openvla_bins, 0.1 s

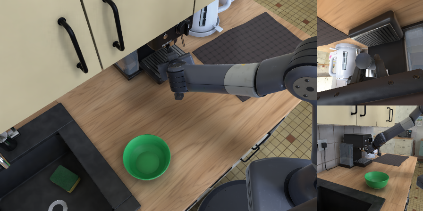R 52 -160 940, -4 -38 92, -93 36 10, 23. Camera 865, -2 -52 -86

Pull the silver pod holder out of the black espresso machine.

122 129 128 128 135 140 1
